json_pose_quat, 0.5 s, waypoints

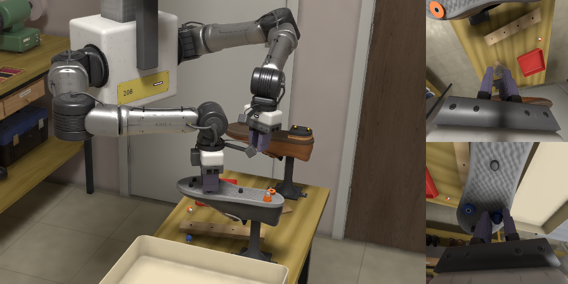R 575 -197 221, 0 0 -100, 80 -60 0, 24. L 574 -10 270, 0 -9 -100, -100 0 0, 18. Base. Camera 1586 -1257 1004, -63 66 -42, 72 70 3
{"right": {"position": [0.575, -0.197, 0.221], "rotation": [0.002, -0.896, -0.445, -0.001], "gripper": 0.024}, "left": {"position": [0.574, -0.010, 0.270], "rotation": [0.029, 0.707, -0.706, 0.032], "gripper": 0.018}, "base": [0.000, 0.000, 0.000]}

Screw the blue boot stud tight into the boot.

{"right": {"rotation": [0.002, -0.526, -0.850, -0.001]}}
